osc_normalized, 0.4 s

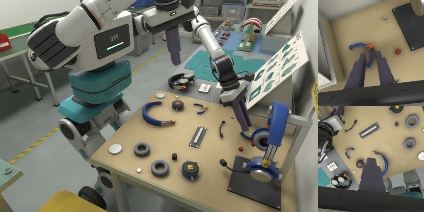R 466 -77 342, 5 25 -97, -54 -81 -24, 0. L 705 86 60, 52 -7 -85, -12 -99 0, 24. Base. Camera 746 -636 592, -43 71 -56, 86 52 -1

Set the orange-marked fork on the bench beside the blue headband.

[0.000, 0.000, 0.000, 0.000, 0.000, 0.000, 1.00, 0.024, -0.003, -0.044, 0.004, -0.006, 0.000, 0.62, 0.000, 0.000, 0.000]
